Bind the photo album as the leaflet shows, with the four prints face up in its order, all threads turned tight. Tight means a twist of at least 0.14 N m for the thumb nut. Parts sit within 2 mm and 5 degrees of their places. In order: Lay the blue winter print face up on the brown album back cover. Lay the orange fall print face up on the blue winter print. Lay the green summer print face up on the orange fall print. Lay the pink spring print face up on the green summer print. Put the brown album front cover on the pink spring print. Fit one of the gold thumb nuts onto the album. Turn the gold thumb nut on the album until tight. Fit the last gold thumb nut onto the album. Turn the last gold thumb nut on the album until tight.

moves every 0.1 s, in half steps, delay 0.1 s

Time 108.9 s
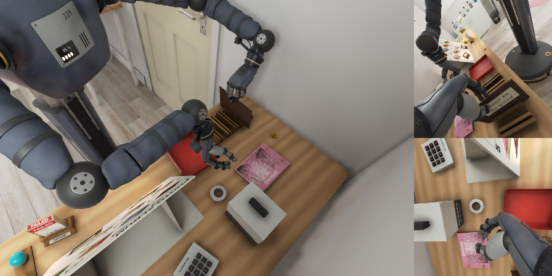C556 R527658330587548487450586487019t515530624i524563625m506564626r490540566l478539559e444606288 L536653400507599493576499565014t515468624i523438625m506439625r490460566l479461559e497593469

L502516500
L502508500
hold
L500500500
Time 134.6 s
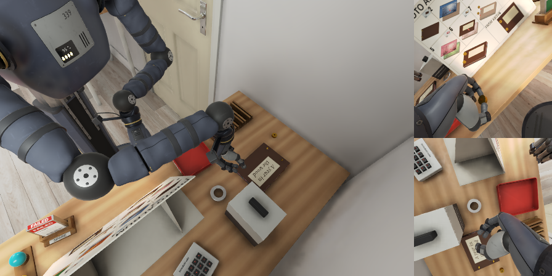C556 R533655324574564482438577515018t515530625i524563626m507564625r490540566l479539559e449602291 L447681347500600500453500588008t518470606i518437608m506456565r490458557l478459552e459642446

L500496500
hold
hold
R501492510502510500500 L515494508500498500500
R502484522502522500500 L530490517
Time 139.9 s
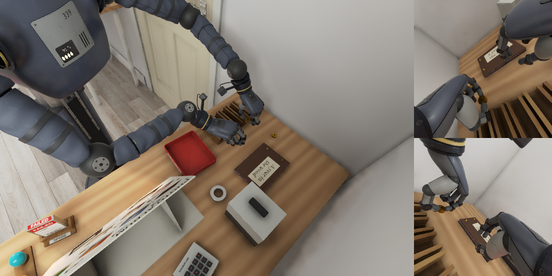C556 R536670359547587485583450475018t515530625i524563626m507564625r490540566l479539559e433633316 L550675387500600501427500569008t517469606i518437608m506456565r490458557l478459552e488610468

hold
B501500500
B510500495
B525500485
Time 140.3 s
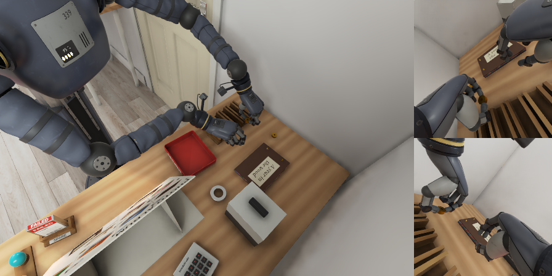C556 R536670359548587485583450475018t515530625i524563626m507564625r490540566l479539559e433633316 L550675387500600501427500569008t517469606i518437608m506456565r490458557l478459552e488610468

B539499476
R509508493 B546499471
L507504493 B544499473
B534499480
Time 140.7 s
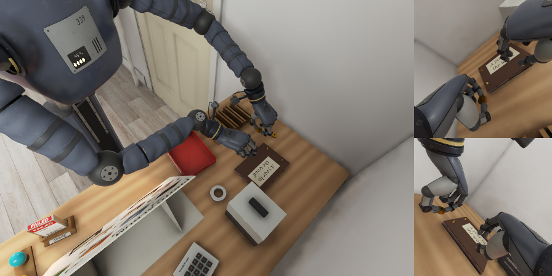C556 R547670343547587482581450470018t515530625i524563626m507564625r490540566l479539559e442633308 L564675371500600500432500573008t517469606i518437608m506456565r490458557l478459552e506610456

L491494505 B518500489
hold
hold
hold
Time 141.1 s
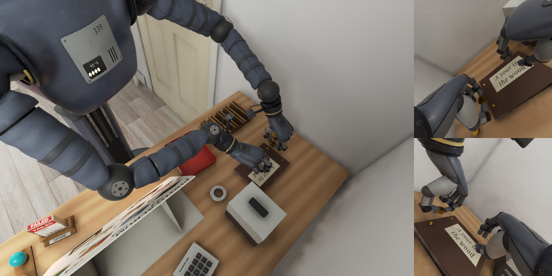C556 R555671333546587481580450466018t515530625i524563626m507564625r490540566l479539559e447633302 L572675360500600501435499576008t517469606i518437608m506456565r490458557l478459552e518610447

hold
hold
hold
hold
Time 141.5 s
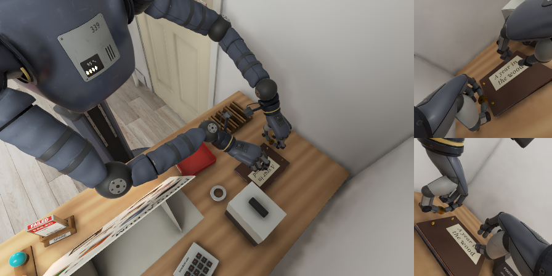C556 R554670333546587481580450466018t515530625i524563626m507564625r490540566l479539559e447633302 L571675361500600501434500576008t517469606i518437608m506456565r490458557l478459552e517610448

hold
Rt507503500i501507501m500502501
Rt532517495i503532500m500515505r500497508l500500502
Rt548536481i503554491m500544504r497515541l499503521
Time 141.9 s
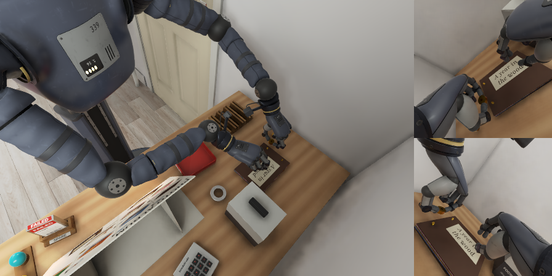C556 R554670334546587480580450467019t519531625i524567626m507565626r490540566l479539559e447633302 L571675361500600500434500576008t517469606i518437608m506456565r490458557l478459552e517610448

Rt542551465i502564477m499572488r492563553l491530543
Rt515556457i500547475m498565478r493597527l480572531
Rt492542466i499524482m498540479r495590490l482577506
Rt492520482m498514489l487551486
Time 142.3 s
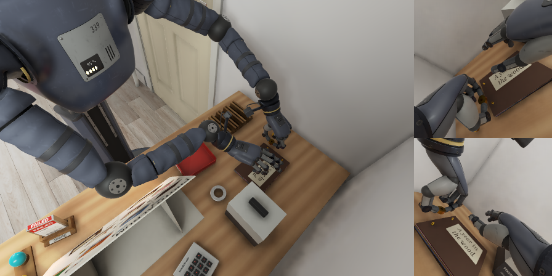C556 R554670334546587480580450467037t570581592i527633608m506633620r483595622l471567603e447633302 L571675361500600500434500576008t517469606i518437608m506456565r490458557l478459552e517610448

Rt493506497i498496504m499501499r500514489l497516490
Rt498491507i492471520m499474514r500490508l499500500
Rt491477513i490438527m500423509r503445521l503476513
Rt481463511i494421517m501407478r506408496l513436505
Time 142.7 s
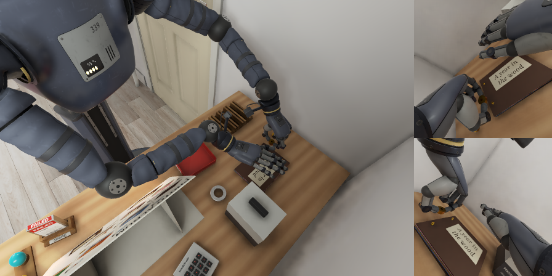C556 R554670334546587480580450467014t558597581i521623615m504631619r483635606l459616592e447633302 L571675361500600501434500576008t517469606i518437608m506456565r490458557l478459552e517610448

Rt470455499i499437503m502430451r507415456l517428477
Rt473465494m502471457l513449460
Ri500489498l508483465
Rt492493496i500496499m501499494
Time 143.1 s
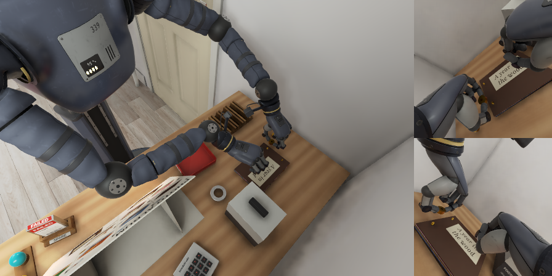C556 R554670334546587480580450467000t531554585i517551625m506545580r490540576l475541576e447633302 L571675361500600501434500576008t517469606i518437608m506456565r490458557l478459552e517610448

Rt496497497i500498500m500500498r500500496l501500494
R498508500t498498498i500497499r500501497 L500500500500480500500
R496520498500502500500e504498500 L500500500500454500500
R496528498500504500500e508494497 L498500498500426500500
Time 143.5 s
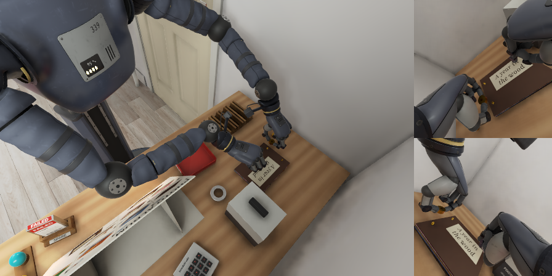C556 R554671334546587480580450467000t522545580i517548625m506544575r490540567l478539560e447633302 L571675361500600501430500572008t517469606i518437608m506456565r490458557l478459552e517611448

R496532496500504500500e512490497 L500500500500406500500
R496534498500504500500e512488497 L500500500500394498500
R496532498e514488497 L500500500502392498500
R496528498e510490499 L500500498502390498500
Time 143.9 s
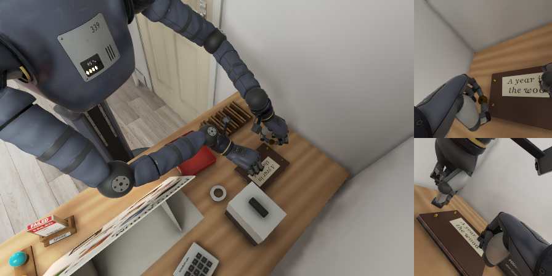C556 R553677333546586479579450464000t521544580i517548624m506544575r490540566l478539560e449631302 L571675361500600500401500515008t517469606i518437608m506456565r490458557l478459552e513620439

R496522498e508492499 L500498498502390500500
R496520500e504498502 L498498498502392500500
R496520500e500502504 L498500500502392500500
R494524499 L498502500502402500500
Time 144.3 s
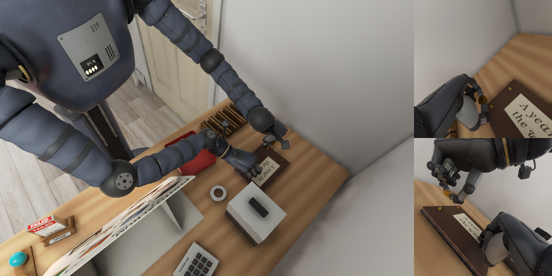C556 R552682333546586479578449464000t521544580i517549625m506544575r490540566l478539560e451629302 L571674361500600500428500431008t517469606i518437608m506456565r490458557l478459552e511626410

R496528498 L500504498502416500500
R498530496 L498510496502444500500
R499534494 L492516495500478502500
R499534494 L492518497500496502500
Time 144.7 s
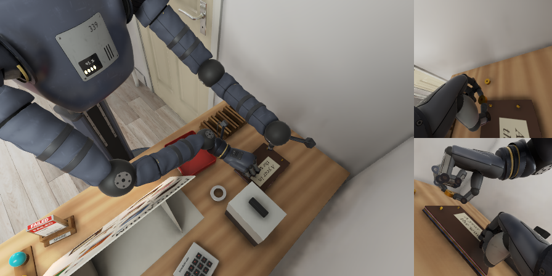C556 R551682333547585479578448464000t521544580i516552626m506544575r490540566l478539560e451630302 L570675361501600500471501404008t517469606i518437608m506456565r490458557l478459552e511623397

R499534494 L498516498
R501534492501502506500
Ri501492498 L504506496
Ri501491497 L504504498
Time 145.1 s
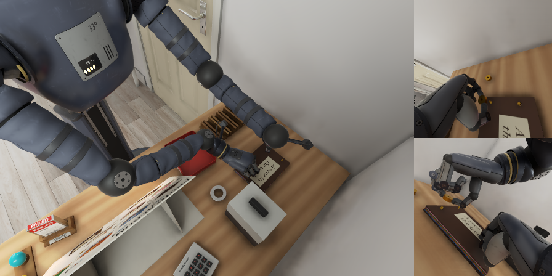C556 R551682333548585479577448464000t521544580i516554626m506544575r490540566l478539560e451630302 L568677360500600500473500404008t517469606i518437608m506456565r490458557l478459552e510624396

Ri502490497
Ri502489497
hold
Ri502488496
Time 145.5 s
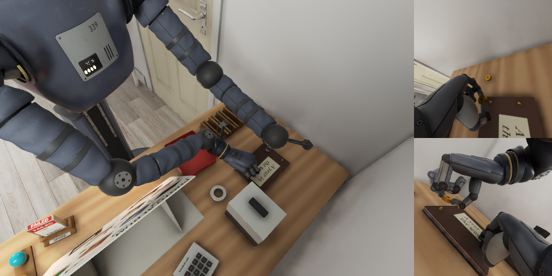C556 R551682333548585479577448464000t521544580i517552626m506544575r490540566l478539560e451630302 L568677360500600500473500404008t517469606i518437608m506456565r490458557l478459552e510624397

hold
Ri502486495 L506504499
L508506497
Ri502486495 L510506497
hold
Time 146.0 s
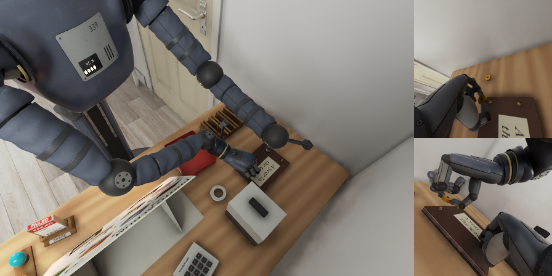C556 R552682333548585479577447464000t521544580i517551625m506544575r490540566l478539560e451630302 L569677360500600500473500404008t517469606i518437608m506456565r490458557l478459552e510624396

Ri503486495
Ri503486494
Ri503485494
Ri500485494 L504510498
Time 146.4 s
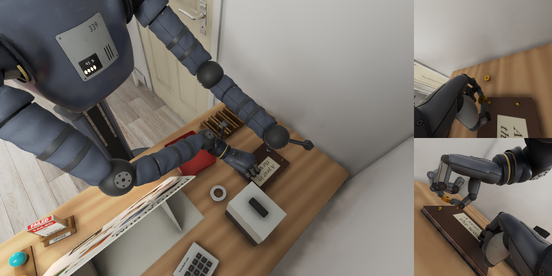C556 R551682332548585479577447463000t521544580i520551626m506544575r490540566l478539560e451630302 L569677360500600500473500404008t517469606i518437608m506456565r490458557l478459552e510624396

Ri498484493 L506522501
L506528501
L506526501
Ri501485493 L504520498
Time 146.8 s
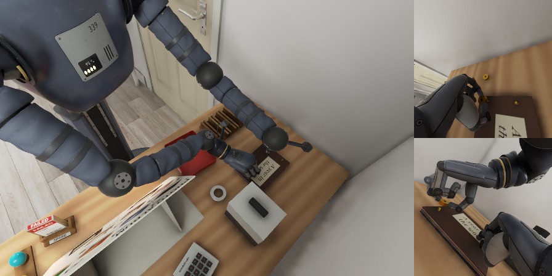C556 R552682333548585480577447463000t521544580i519549625m506544575r490540566l478539560e451630302 L569681360500600500473500404008t517469606i518437608m506456565r490458557l478459552e510624395

L504516496
L504512496
Ri504484493 L504510498
hold
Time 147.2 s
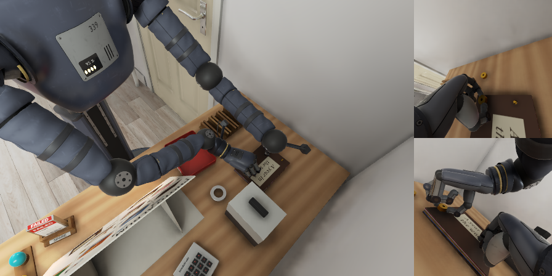C556 R552682334548585479577447464000t521544580i517549625m506544575r490540566l478539560e451630302 L569684360500600500473500404008t517469606i518437608m506456565r490458557l478459552e509624394

Ri504484493
hold
Ri504483493
hold
hold
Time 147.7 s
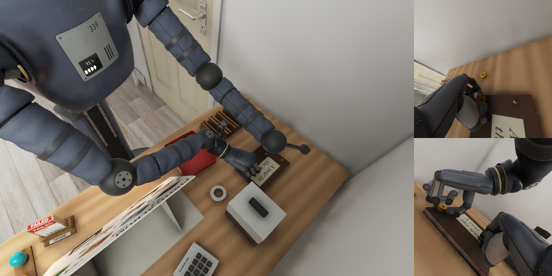C556 R552682334548585479577447464000t521544580i517548624m506544575r490540566l478539560e451630302 L569684360500600500473500404008t517470606i518437608m506456565r490458557l478459552e509624394

Ri503485494
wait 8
Ri503487494
hold
hold
hold
hold
Ri502490495
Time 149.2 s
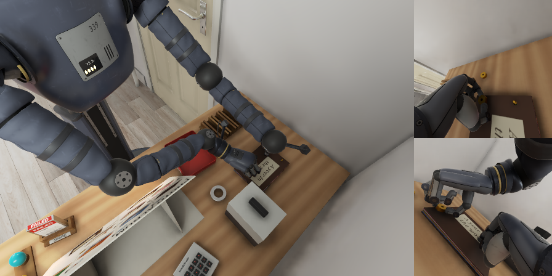C556 R552682333548585479577448464000t521544580i518545624m506544575r490540566l478539560e451630302 L569684360500600500473500404008t517470606i518437608m506456565r490458557l478459552e509624394

Ri502491496
Ri501492496
Lt500499500
Ri502491496 Li500502499
Ri502489495 Lt500501500i500499500
Ri501490496 Lt500502500i500498500
Lt500503500i500497500
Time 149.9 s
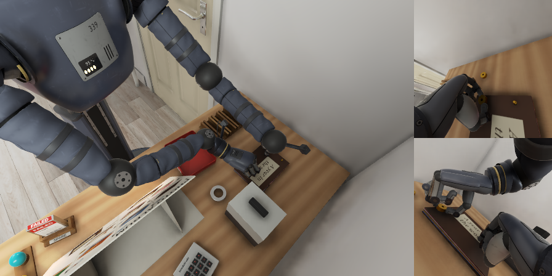C556 R552682333548585479577448464000t521544580i517548625m506544575r490540566l478539560e451630302 L569684360500600500473500404009t517470607i518437608m506456565r490458557l478459552e509624394

Lt499505501i499496500
Ri502488495 Lt499503500i499496500m500500501r500500501l500500501
Lm500501505r500502503l500501504
L506506499t500500499m500500506r501503504l500501503
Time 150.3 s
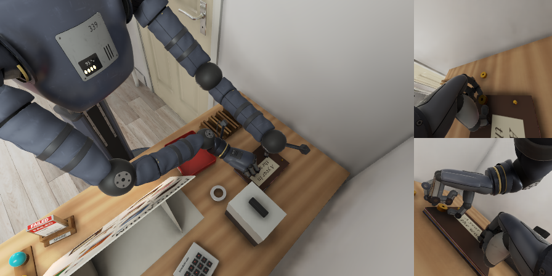C556 R552682334548585479577448464000t521544580i517548625m506544575r490540566l478539560e451630302 L569684360500600500473500404016t517475607i517432608m506456565r490458558l478459553e509624394

Lm500500506r501503504l500500503
Lm500500505r500501503l500500503
Ll501500502
Lr500500502
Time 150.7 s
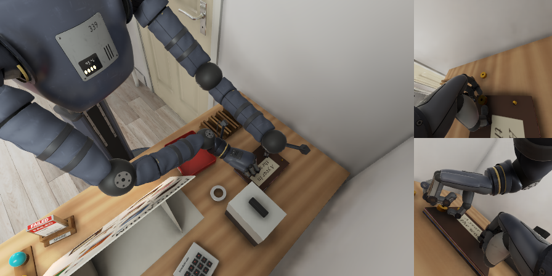C556 R552682334548585479577448464000t521544580i517548625m506544575r490540566l478539560e451630302 L569684360500600500473500404016t517475606i517431608m506456573r490461563l478460557e509624394

Lm500500501r500500502l501500501
L504502498
L504498498l500500501
L504500498r500499501l500501501
Lr500499501
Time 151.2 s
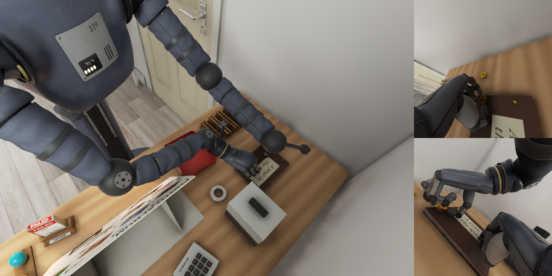C556 R552682334548585479577448464000t521544580i517548625m506544575r490540566l478539560e451630302 L569683360500600500473500404016t517475606i517431608m506456574r490461565l479460559e509624394

Lr500499501
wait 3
Ri502488495 Lt501495500i501505500
L506504499500502500500
Li501505500
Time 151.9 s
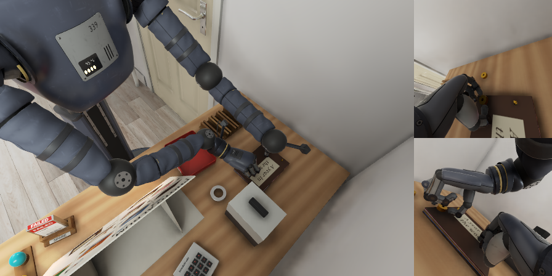C556 R552682334548585479577448464000t521544580i517548625m506544575r490540566l478539560e451630302 L569683360501600500472500404011t517471606i518435608m506456574r490460566l479461559e509624395

L504504498500504502500i500505500
Lt499503500i500505500
L504506498500502500500t500495497i501508496m500500499r500500499l500500499
L504506496500504500500t501485493i503514491m500500497r500500497l501500497
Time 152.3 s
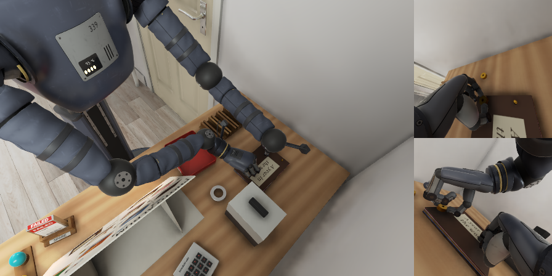C556 R552682334548585479577448464000t521544580i517548625m506544575r490540566l478539560e451630302 L569683360500600500470500404009t517472606i518438608m506456574r490460566l479461559e509625395

L504504496500508502500t503478489i505519486
L504504496500520502500t502480489m500500497r500500497
L504504496500538500500t502478488i505523485m500500497r500500497l501499497
L506504499500568500500i505523486m500500497e500518576
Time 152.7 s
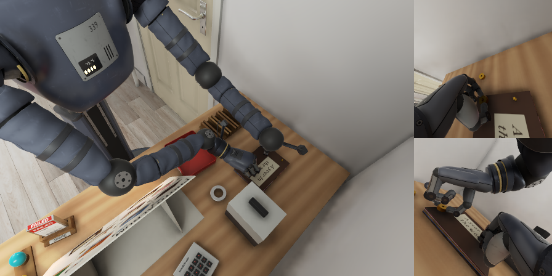C556 R552682334548585479577448464000t521544580i517548625m506544575r490540566l478539560e451630302 L569683360500600500455500410007t518469606i518438608m507456570r490460562l479461556e508627400

Ri502487494 L508504499500596500500t502479489i505522486m500500497r500500497
L506506499500608500500t502480489i504521486m500500497r500500497l500500498
L506506499500610500500t502482489i504520487m500500497l500500498e508490615
L506506499502610502500t502483490i504519488m500500497r500499498
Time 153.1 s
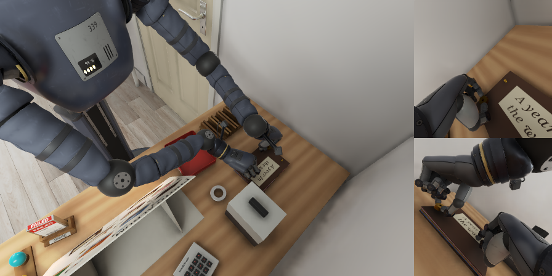C556 R552682332548585479577447463000t521544580i525547624m506544575r490540566l478539560e451630302 L570683361501600500406500466007t517469607i519438609m507456566r491460559l479460553e509628424

Ri495488494 L506506497500610502500t502484491i503518489m500500497l500499499
Ri495488494 L504506496500610502500t502485492m500499498r499499498l500499499e521454587
Ri497488494 L504506496500608502500i504517490r499499499
Ri503487494 L504506496500594502500t501486492m500499499r499499499l500499499e532440545
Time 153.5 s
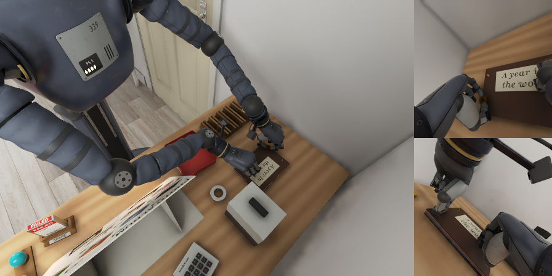C556 R552682334548585480577448464000t521544580i517547624m506544575r490540566l478539560e451630302 L570683360500600500411500546008t518469607i518438609m507456563r490459557l479459552e514618442

Ri503487494 L502506498500578500500i504516490r500498499
L502506498500570500500t501486493
L502506498500566502500
L504506498500564502500t501486493
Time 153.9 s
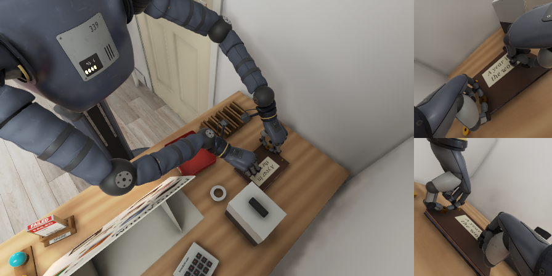C556 R552682334548585480577448464000t521544580i517546624m506544575r490540566l478539560e451630302 L570683360500600500449500586008t518469607i518438609m507455563r490457556l478458551e520608445

L504506498502562500500
L504506498502564500500
Ri503488495 L504506498502570502500
L504506498500576502500
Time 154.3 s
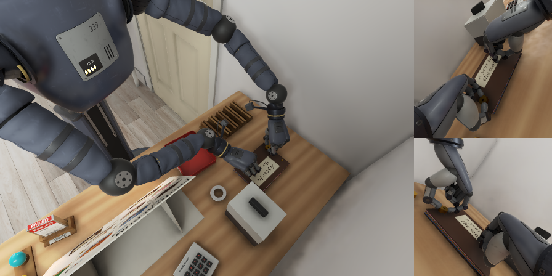C556 R552682334548585480577448464000t521544580i517546624m506544575r490540566l478539560e451630302 L570683360501600500488500599008t518469607i518438609m507455563r490457556l478458551e522608441

Ri502490496 L504506498500580502500
L504506498500584500500
L504506498500582500500
L504506498500554500500
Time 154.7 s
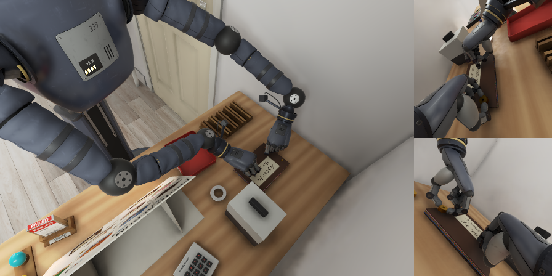C556 R552682334548585480577448464000t521544580i518546624m506544575r490540566l478539560e451630302 L570683360501600500546500589008t518469607i518438609m507455563r490457556l478458551e525609424

Ri500491496
hold
Ri501490496 L504504500502500502500
hold
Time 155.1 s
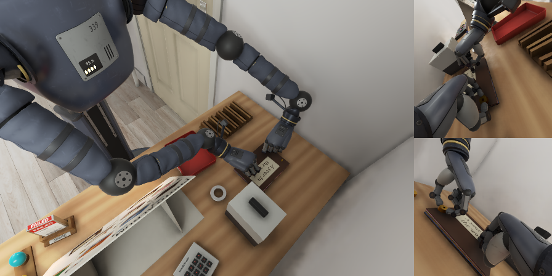C556 R552682334548585480577448464000t521544580i517546624m506544575r490540566l478539560e451630302 L570683359500600499560500580008t518469607i518438609m507455563r490457556l478458551e526607414

hold
Ri501492497 Lt500488494i503514492
L506506501500496500500t500495498i501506497
L506506501500490500500t500501500i499500500
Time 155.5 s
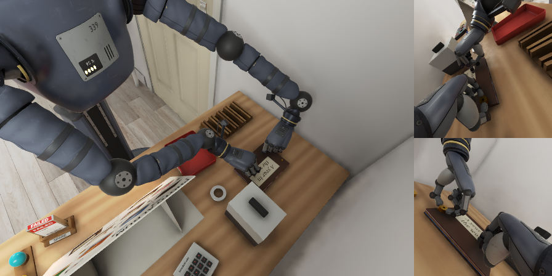C556 R552682334548585480577448464000t521544580i517546624m506544575r490540566l478539560e451630302 L570683359500600500560500580008t518469607i519438609m507455563r490457556l478458551e526607413

Ri500493497 L506506501500482500500t500502500i499498500
L506506501500464500500t500504501i499497500e496506560
L506506501500442500500t500505500i500496500
Ri501492496 L504504500500426500500t500505500i500494499m500501505r500502504l500502502
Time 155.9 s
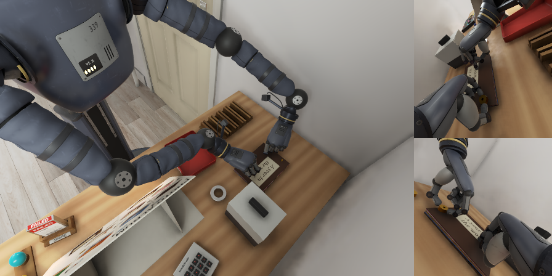C556 R552682334548585480577448464000t521544580i517546624m506544575r490540566l478539560e451630302 L570684360500600500536499593013t517473607i517434609m507455563r490457556l478458551e525609426

L504504498500416500500t500502500m500502507r500501504l500502505
L504504498500418500500t500501500i500498499m500501508r500503504l500501504e489488573
L502502498498430502500i500501500m500500506r500501505l500500502
L502502496498438502500m500500504r500501505l500500502
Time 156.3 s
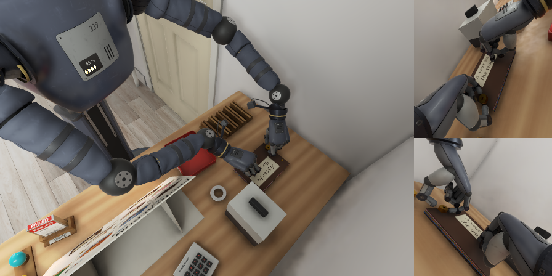C556 R552682334548585480577448464000t521544580i517546624m506544575r490540566l478539560e451630302 L570684361501600501485499599017t517475607i517430608m507457570r490460561l478460555e522608439

L502506498500440502500i500501500m500500503e489500525
L502504498500442500500r500500502
L502504498500442500500r500500502l501500502
Ri500494497 L504504496500440500500r500500501
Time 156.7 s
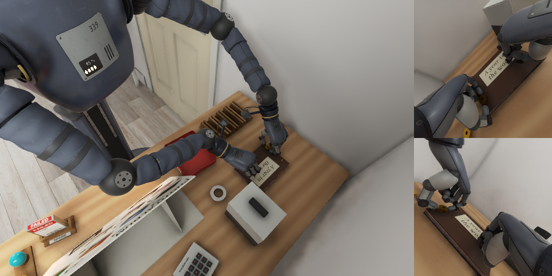C556 R552682334548585480577448464000t521544580i518545624m506544575r490540566l478539560e451630302 L570683361500600500440500580017t517475607i517431608m507457574r490460565l478460557e520608445

Ri500495497 L504504496500432500500
Ri499496498 L506504499500416500500l500500501
Ri499496498 L506504499500402500500
Ri497498499 L504504498502394500500e480550436
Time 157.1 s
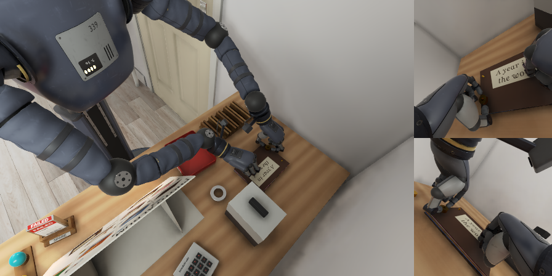C556 R552682334548585480577448464000t521544580i517549624m506544575r490540566l478539560e451630302 L570683361500600499409500541016t517475607i517431608m507457574r490460566l479460559e516615443

L504504496502392500500l500501501
L504506496502392500500
Ri498496498 L502508496502392502500
L502506496502394502500e495512387
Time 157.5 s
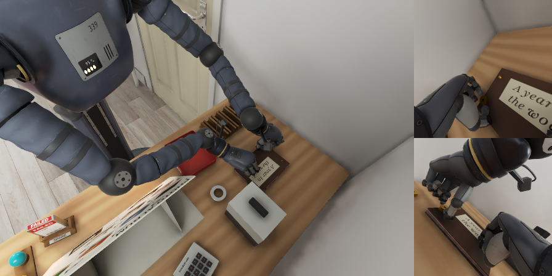C556 R551682334548585480577448464000t521544580i517550625m506544575r490540566l478539560e451630302 L570683361501600499407500463016t517475607i517431608m507457574r490460566l478461560e512625427

L502504496504394502500
Ri500491497 L505504494504392502500
L503506494502410502500
Ri500491497 L501506494502452502500
